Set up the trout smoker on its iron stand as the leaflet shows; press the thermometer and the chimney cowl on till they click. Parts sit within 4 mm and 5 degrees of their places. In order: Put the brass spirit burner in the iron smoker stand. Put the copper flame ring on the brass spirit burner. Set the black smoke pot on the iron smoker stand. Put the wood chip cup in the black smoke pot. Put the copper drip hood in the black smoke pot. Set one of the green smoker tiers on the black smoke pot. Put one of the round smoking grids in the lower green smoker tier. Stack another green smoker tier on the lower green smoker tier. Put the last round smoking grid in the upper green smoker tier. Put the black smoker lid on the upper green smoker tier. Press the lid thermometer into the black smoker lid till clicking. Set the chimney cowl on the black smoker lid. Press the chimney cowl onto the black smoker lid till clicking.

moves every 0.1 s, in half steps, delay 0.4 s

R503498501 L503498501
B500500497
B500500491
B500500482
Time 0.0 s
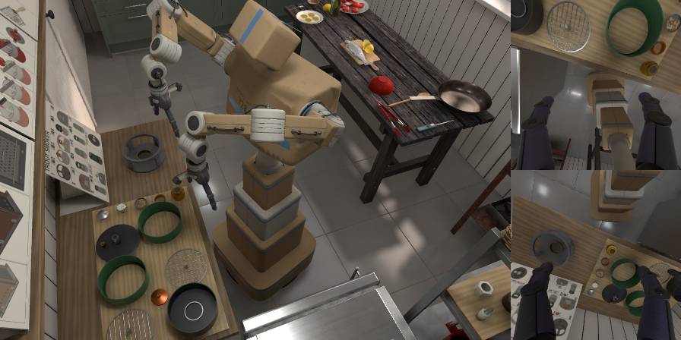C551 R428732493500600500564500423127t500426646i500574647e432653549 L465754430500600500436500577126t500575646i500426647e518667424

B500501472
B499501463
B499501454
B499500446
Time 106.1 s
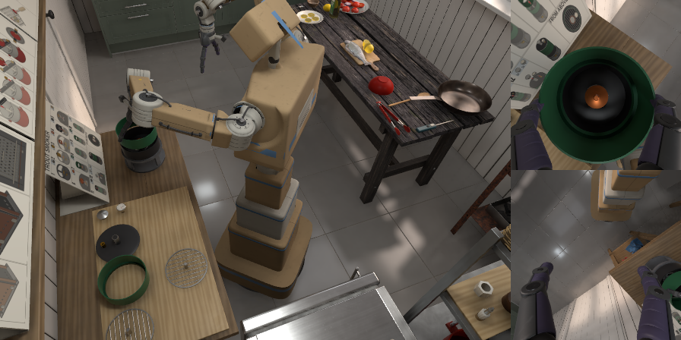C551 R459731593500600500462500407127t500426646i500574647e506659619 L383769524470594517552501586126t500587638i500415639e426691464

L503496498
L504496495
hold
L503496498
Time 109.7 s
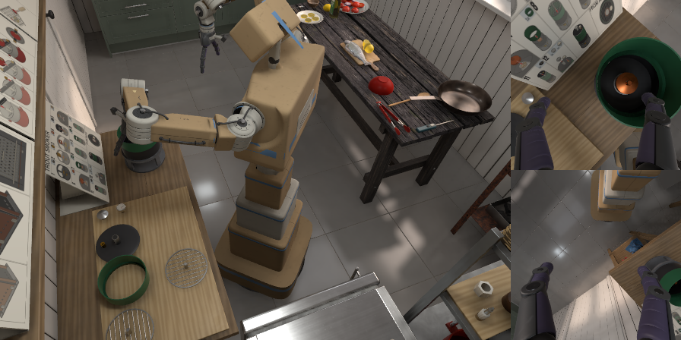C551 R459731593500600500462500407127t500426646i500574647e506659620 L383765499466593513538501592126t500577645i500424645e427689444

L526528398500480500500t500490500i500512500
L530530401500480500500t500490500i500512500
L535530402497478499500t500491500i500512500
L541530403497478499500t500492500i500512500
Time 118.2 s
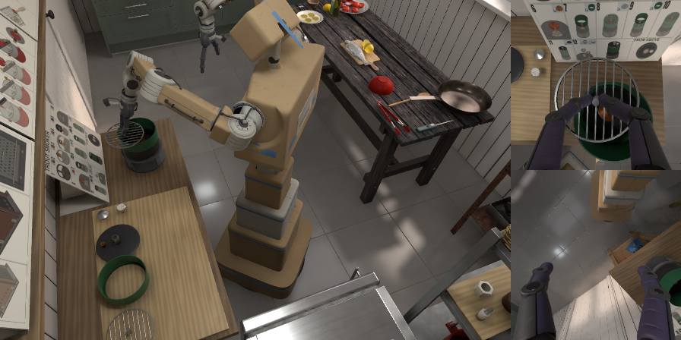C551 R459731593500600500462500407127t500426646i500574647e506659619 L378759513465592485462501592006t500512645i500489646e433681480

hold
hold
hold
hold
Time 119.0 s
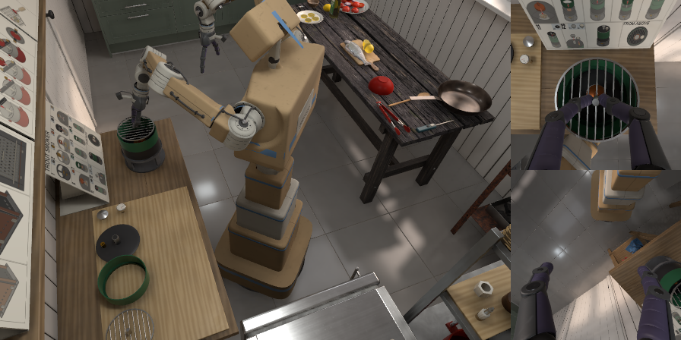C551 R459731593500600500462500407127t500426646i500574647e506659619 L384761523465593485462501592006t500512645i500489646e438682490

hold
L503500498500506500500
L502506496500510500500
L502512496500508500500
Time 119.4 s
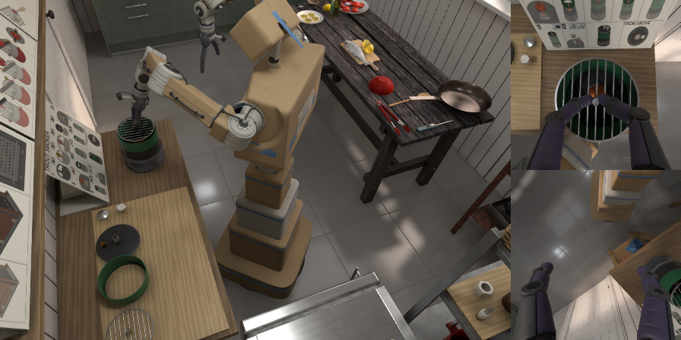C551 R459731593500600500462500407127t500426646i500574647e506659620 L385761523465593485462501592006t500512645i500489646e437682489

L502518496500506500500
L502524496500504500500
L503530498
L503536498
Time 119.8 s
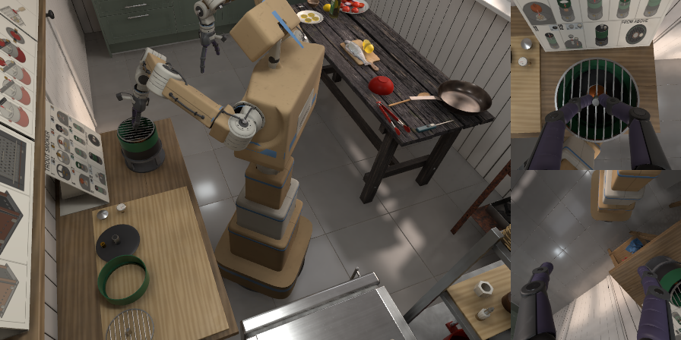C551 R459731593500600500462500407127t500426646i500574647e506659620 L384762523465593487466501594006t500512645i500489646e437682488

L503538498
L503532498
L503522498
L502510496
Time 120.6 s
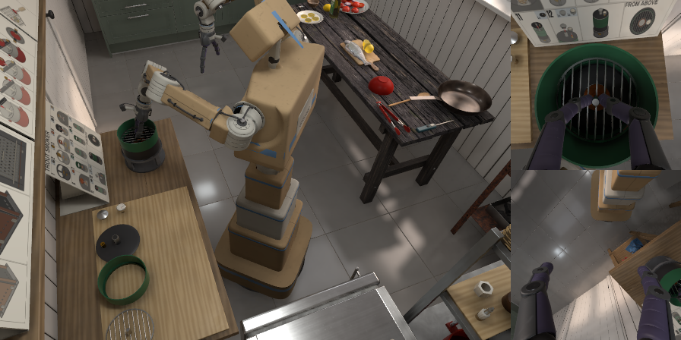C551 R459731593500600500462500407127t500426646i500574647e506659619 L384775523465593487468501595006t500512645i500489646e434689488

Lt500502500i500498500
L503490498t500504500i500496500
L503468498t500511500i500490500
L503446493t500523500i500476500
L504440478t500531500i500468500
L506450459t500535500i500463500
L509470427498498501500t500536500i500462500
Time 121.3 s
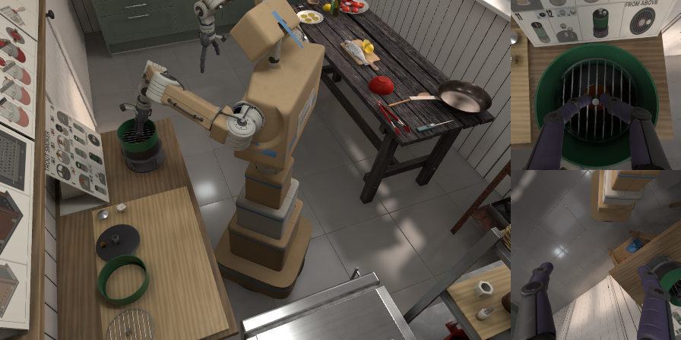C551 R459731593500600500462500407127t500426646i500574647e506659619 L384775523464593487468501595012t500514646i500486646e434689488

L511488401499496503500t500536495i500461494
L511496387499496503500t500533488i500461485
L510500382498494501500t500531481i500467482
L511504384498494501500
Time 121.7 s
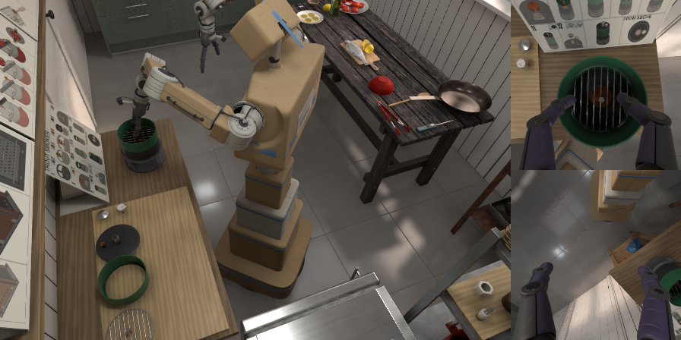C551 R459731593500600500462500407127t500426646i500574647e506659620 L385764519464592487468501595075t500547646i500455647e434682483

L512506386498496501500t500512490
L513516390498496501500t500503496e503504411
L511524394498496501500
L512528396498496501500
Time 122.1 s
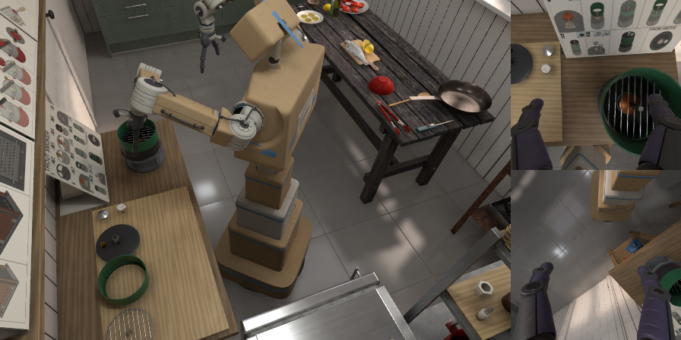C551 R459731593500600500462500407127t500426646i500574647e506659620 L387763497462592486465500594126t500591636i500408636e430677461

L511530391498494504500
L511530394
L511530394498496501500
L513530395498496501500
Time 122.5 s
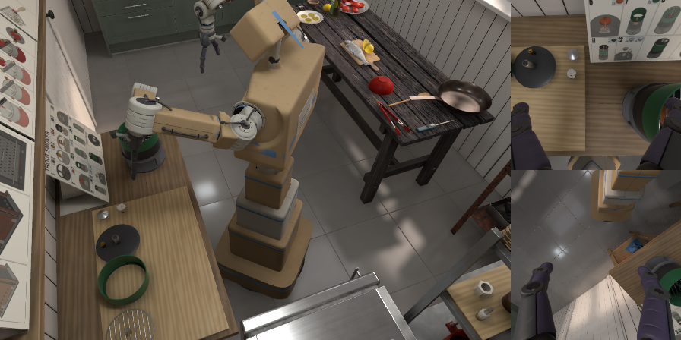C551 R459731593500600500462500407127t500426646i500574647e506658620 L389767473461591485463500593126t500602626i500398629e431678440

L512530396498496504500e546556411
L512530393498496504500e556568412
L512530396498494504500e563566422
L512530393498494504500
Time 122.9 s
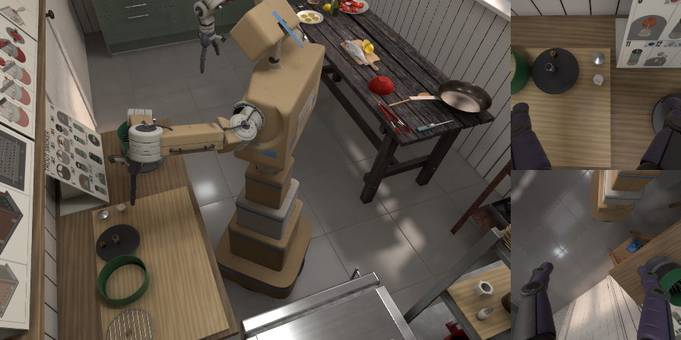C551 R459731593500600500462500407127t500426646i500574647e506658620 L391774449460590483460500592126t500601626i500398629e437685419

L511530394498496504500
L512530393498496504500
L512528393498496504500
L512528396498496504500
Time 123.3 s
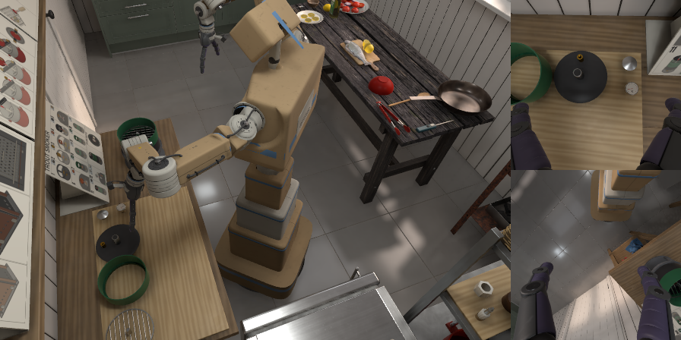C551 R459731592500600500462500407127t500426646i500574647e506659620 L393781427459589481457500590126t500601626i500398629e449698400

L511530394498496504500
L512530396498496504500
L511526401498496504500e531502489
L509522417e517494493
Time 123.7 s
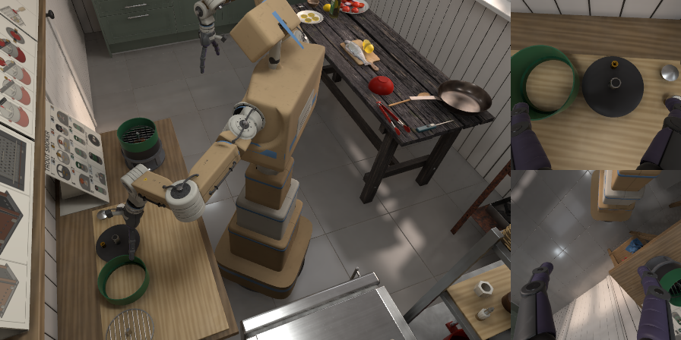C551 R459731593500600500462500407127t500426646i500574647e506659620 L395788403458588479454500589126t500601626i500398629e466708389

L505514439498498504500e503490498
L504504471e497490499
L503498493e496494501
Le494498502
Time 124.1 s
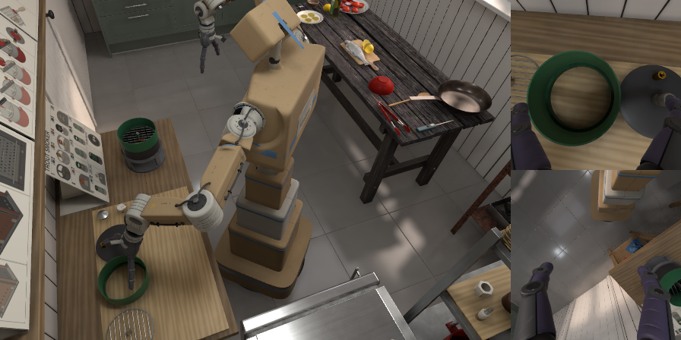C551 R459731593500600500462500407127t500426646i500574647e506659620 L397795381458588476451500587126t500601626i500398629e476711385

hold
hold
hold
hold
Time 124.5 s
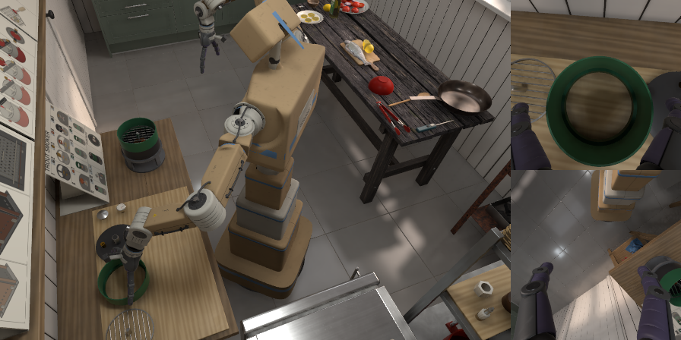C551 R459731593500600500462500407127t500426646i500574647e506659620 L398798372457587475450500587126t500601626i500398629e477710384

L502496503
L502496506
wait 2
L504498502t500499501i500501501
L504508502t500488510i500513508
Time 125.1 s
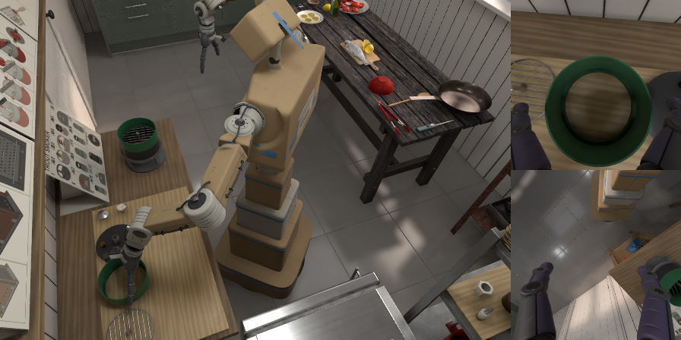C551 R459731593500600500462500407127t500426646i500574647e506659620 L398798372457587475450500587126t500601626i500398629e477710384

L504520502
L503514501501500502500t500488510
Lt500488508i500509505
L503496501t500488508i500514509
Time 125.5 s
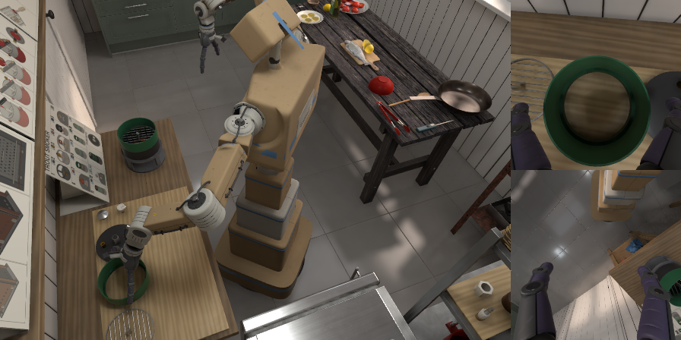C551 R459731593500600500462500407127t500426646i500574647e506659620 L398798373457587475450500587126t500601626i500398629e477710385

L503496501500500500500t500491504i500519509
Lt500480507i500539512
Lt500468510i500556512
hold
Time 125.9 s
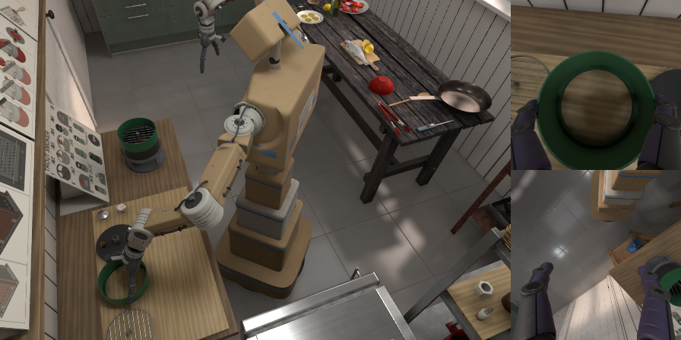C551 R459731593500600500462500407127t500426646i500574647e506659620 L398801373456587475450500587126t500588638i500410637e475710385

Lt500467511
L502494503
L502474503
L501448509500502500500
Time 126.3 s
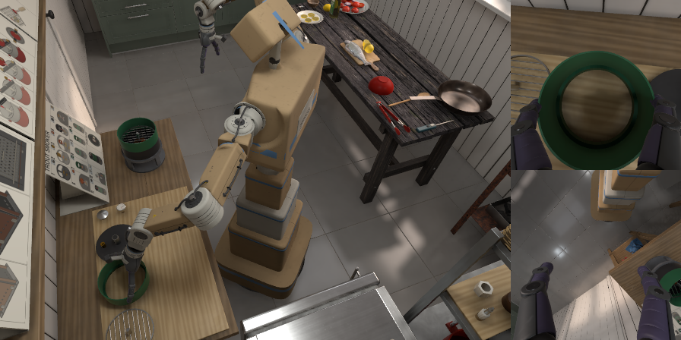C551 R459731593500600500462500407127t500426646i500574647e506659619 L398801373457587475450500587126t500586638i500414639e475710385

L501436531500506500500
L499436556500510500500
L496438577500512500500
L494442591500516500500
L494448603500518500500
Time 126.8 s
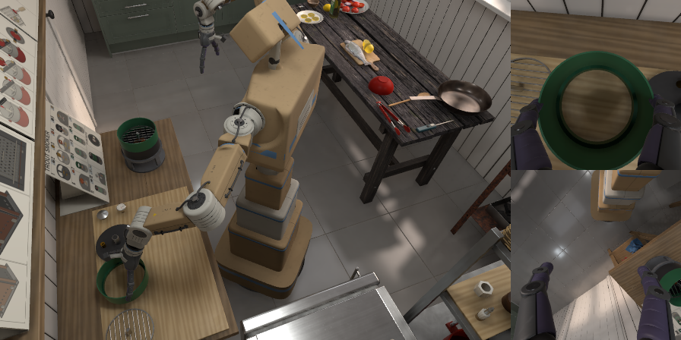C551 R459731592500600500462500407127t500426646i500574647e506659620 L398796373457587476451500587126t500586639i500414639e478709384

L494456605500518500500
L493460608502520499500
L493460608502520499500
L495460607500520500500
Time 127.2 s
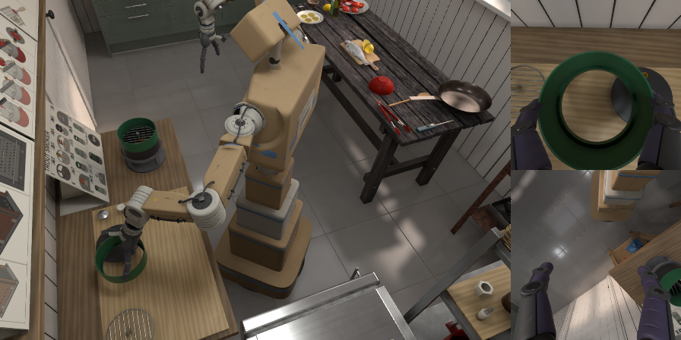C551 R459731593500600500462500407127t500426646i500574647e506659620 L397784388454587480459500591126t500586639i500414639e478708384

L494460610500520500500
L494460610502520499500
L493460608502518499500e428472551
L493460608500518500500e430460557
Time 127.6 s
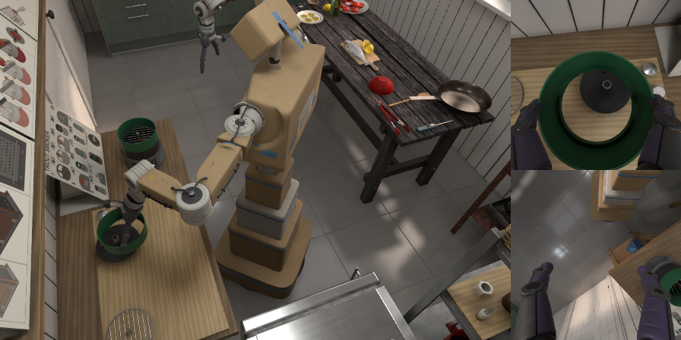C551 R459731593500600500462500407127t500426646i500574647e506659620 L394776411452587486472500596126t500586639i500414639e469706387

L495460607500520500500e436454560
L496458609500520500500e441448566
L495460604500520500500e452436568
L495460607500520500500e459426578
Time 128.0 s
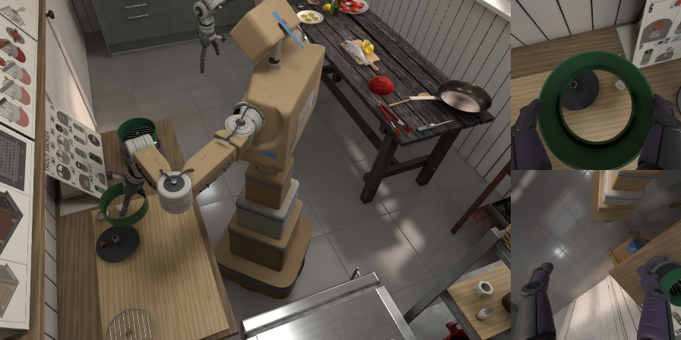C551 R459731593500600500462500407127t500426646i500574647e506658620 L392769434451587494486499599126t500586639i500414639e455702395

L494460605500520500500e465434581
L495462604500520500500e469454579
L495466607502520499500e472466579
L494478610502520499500
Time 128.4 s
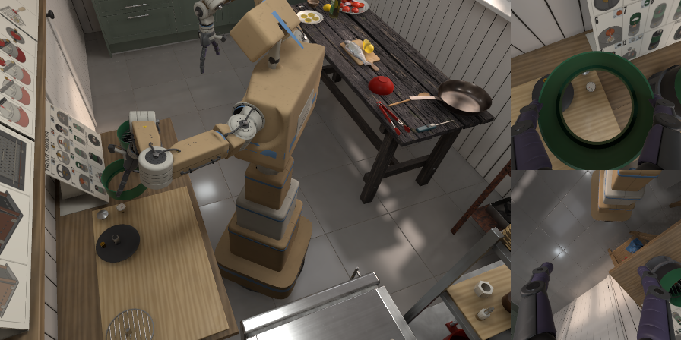C551 R459731593500600500462500407127t500426646i500574647e506659620 L390761457450587500500500600126t500586639i500414639e442691409

L495490612500520500500
L494498610501520502500
L494500613501520502500
L494500610501520502500
